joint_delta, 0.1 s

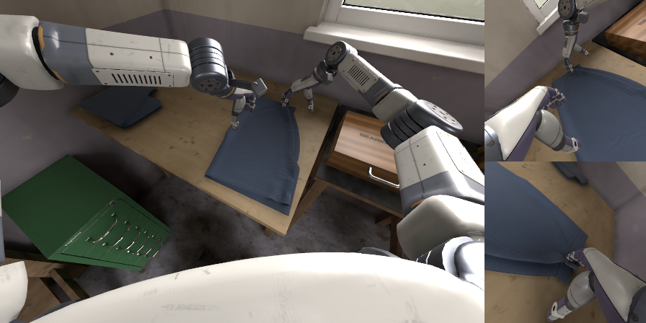R joints 77 40 -67 50 97 -75 -52, 689 -333 29, -6 -9 -99, 55 83 -10, 96, tips 15 -12 123, 21 106 124, 4 107 125, -13 107 122, -28 104 102. L joints 112 17 -107 101 76 -50 57, 539 -77 128, 3 -3 -100, -80 60 -5, 80, tips 15 1 124, 22 -94 125, 4 -95 125, -13 -95 122, -28 -96 107. Torso joints 546. Base. Head -9 54. Camera 122 -11 469, 58 -9 -81, -15 -99 0

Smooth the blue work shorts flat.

R493523505520504496497500t500500500i500500500m500499500r500500500l500501500 L501491492486488474548501t500500500i500500500m500500500r500500500l499500500 B500500500 E501500
